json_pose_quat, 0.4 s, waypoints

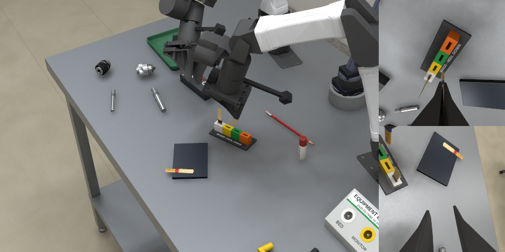R 395 -82 135, 40 58 -71, 80 16 58, 28. L 335 49 95, 11 -35 -93, 69 70 -18, 2. Camera 771 1144 1051, -21 -74 -64, -94 33 -7
{"right": {"position": [0.395, -0.082, 0.135], "rotation": [0.001, 0.526, 0.762, 0.379], "gripper": 0.028}, "left": {"position": [0.335, 0.049, 0.095], "rotation": [0.117, 0.357, 0.915, -0.145], "gripper": 0.002}}

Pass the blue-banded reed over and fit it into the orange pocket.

{"right": {"position": [0.395, -0.081, 0.135]}, "left": {"position": [0.317, 0.062, 0.087], "rotation": [0.060, 0.456, 0.881, -0.109], "gripper": 0.000}}
